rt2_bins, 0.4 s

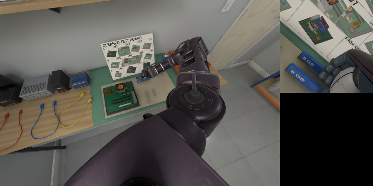R 443 -404 57, 0 1 -100, 91 -41 0, 17, tips 13 24 105, 19 54 105, 5 54 105, -8 34 56, -18 33 50. Base. Head -42 62. Camera 98 -47 703, 35 -31 -88, -67 -74 0

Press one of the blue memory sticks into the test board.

0 128 127 117 128 128 128 201 128 128 128 128 128 128 128 128 128 128 128 128 128 128 128 128 128 128 128 128
